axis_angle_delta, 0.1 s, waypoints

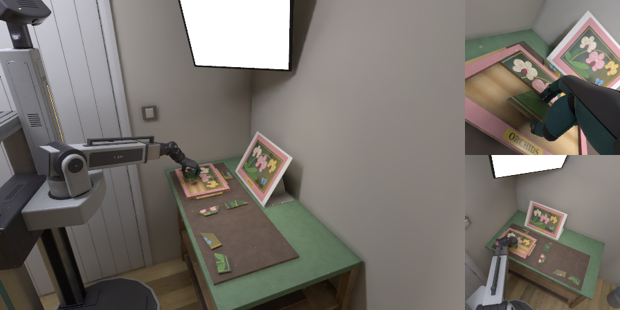R 538 398 61, -1 1 -100, 98 18 0, 45, tips 16 20 122, 24 80 123, 7 79 123, -8 29 64, -17 31 56. Base. Camera 491 -1055 868, 18 89 -42, 98 -20 0

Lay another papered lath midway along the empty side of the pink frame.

position: 0.3 0.0 -0.9; gripper: 3.1; thumb: 0.0 1.3 -0.3; index: 0.0 -0.4 0.0; middle: 0.0 -1.0 -0.2; ring: 0.0 0.0 -0.1; little: 0.0 0.0 0.1
base: 0.0 0.0 0.0
